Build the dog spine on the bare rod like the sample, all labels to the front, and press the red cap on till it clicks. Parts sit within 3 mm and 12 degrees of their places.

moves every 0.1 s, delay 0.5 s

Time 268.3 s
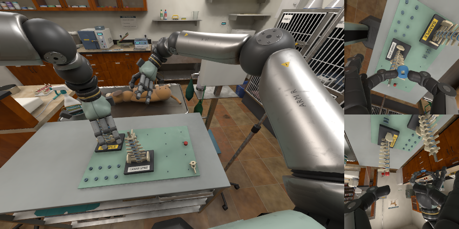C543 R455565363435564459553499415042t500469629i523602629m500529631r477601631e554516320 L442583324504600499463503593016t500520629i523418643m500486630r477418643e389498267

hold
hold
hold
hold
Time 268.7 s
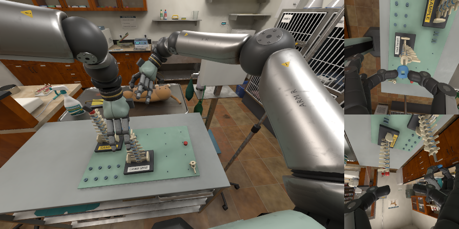C543 R454565363435564460552499415042t500469629i523602629m500529631r477601631e554516320 L455583322500600496490504599016t500520629i523418643m500486630r477418643e401493273

hold
R502499498
R502499498
hold
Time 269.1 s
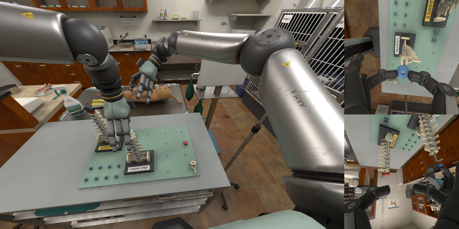C543 R455565363435564460552499415042t500469629i523602629m500529631r477601631e554516320 L455583322501600497490503599016t500520629i523418643m500486630r477418643e401493273

hold
L500500499500504500500
L500501500500508500500
L500503500500509500500
L501504500501508500500
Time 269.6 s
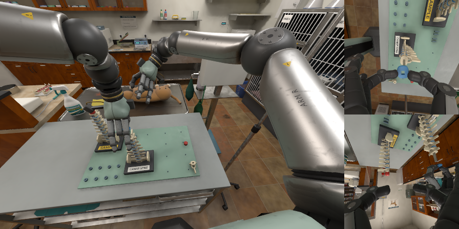C543 R455565363435564460552499415042t500469629i523602629m500529631r477601631e555516320 L455583322501600497490503599016t500520629i523418643m500486630r477418643e401493273

L501505499501505500500
L500506499
L500508499
L500508499
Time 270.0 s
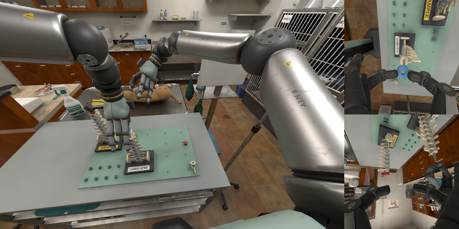C543 R455565363435564460552499415042t500469629i523602629m500529631r477601631e554516320 L455584322501600497496503600016t500520629i523418643m500486630r477418643e402493273

hold
hold
hold
hold
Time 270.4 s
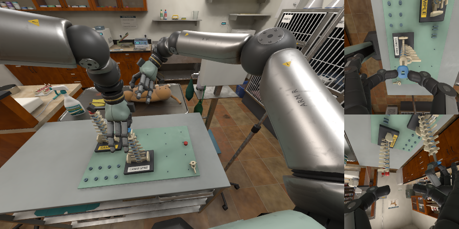C543 R455565363435564460552499415042t500469629i523602629m500529631r477601631e554516320 L455586323500600497504503600016t500520629i523418643m500486630r477418643e401494274

hold
hold
L499499498
hold
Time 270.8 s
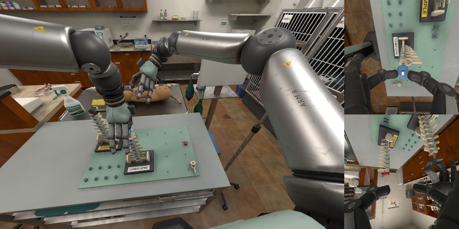C543 R455565363435564460552499415042t500469629i523602629m500529631r477601631e554516320 L455588323500600497503503600016t500520629i523418643m500486630r477418643e401495275

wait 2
L500508499
L500516499
L500519499
L500516499t500497499m500504499
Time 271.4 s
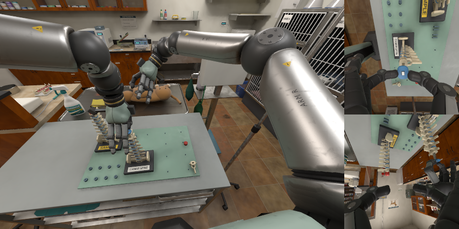C543 R455565363435564460552499415042t500469629i523602629m500529631r477601631e554516320 L455588323500600497503503600016t500520629i523418643m500486630r477418643e401495274

L500508499t500499500m500501500
L500503498t500501500m500499500
hold
Lt500502500m500499500
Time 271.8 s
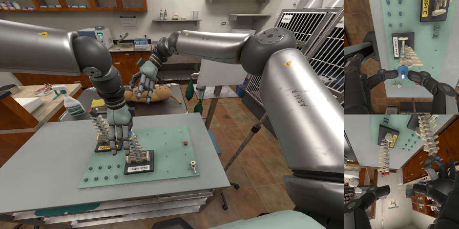C543 R455565363435564460552500415042t500469629i523602629m500529631r477601631e554516320 L455592323500600497503503600016t500520629i523418643m500486630r477418643e400497276

Lt500502500m500498500
L501499499t500504500m500496500
Lt500507500i500493496m500491500r500493496
Li500488493m500491500r500488492
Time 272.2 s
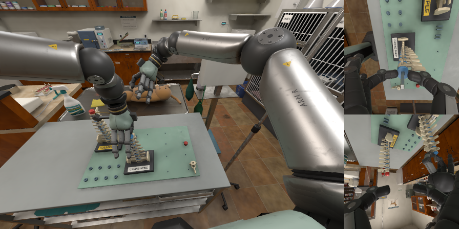C543 R455565363435564460552499415042t500469629i523602629m500529631r477601631e554516320 L455596323500600497503503600017t500520629i523418643m500486631r477418643e400499278

Lt500503500i500484490r500484489
Li500487491
Li500491493r500490493
hold
Li500497497r500497497
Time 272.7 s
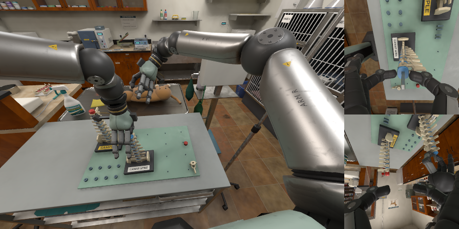C543 R455565363435564460552499415042t500469629i523602629m500529631r477601631e554516320 L455596323500600497503503600024t500524629i523417642m500482631r477417643e400499278

Lr500499499
Lr500497497
Li500496497
Li500497497
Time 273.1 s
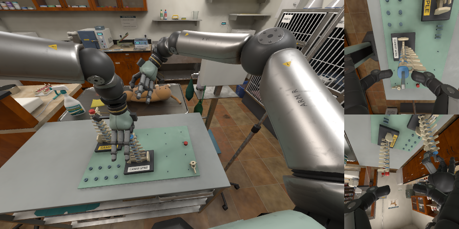C543 R455565363435564460552499415042t500469629i523602629m500529631r477601631e554516320 L455596323500600497503503600034t500527628i523401632m500475631r477401632e400499278

Li500497497
R502501498501499500500 L498498499i500499499
R512511492502497497500 L489489499
R523522485503495493500 L479479498500500499500e488491483
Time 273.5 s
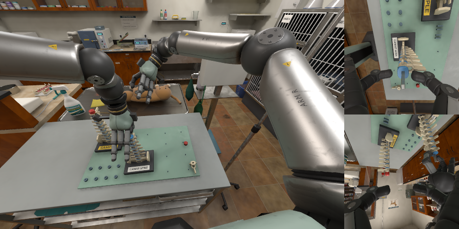C543 R455565363435564460552499415042t500469629i523602629m500529631r477601631e554516320 L455596323500600497503503600034t500527629i523401632m500475631r477400632e400499278

R533531478505492490500 L471471491500502492500e469496468
R539536474507490488500 L468468482500505483500e451506454
R539539474507490487500 L467467473499507474500e441519443
R537538474507490487500e501486491 L468467468497508467500
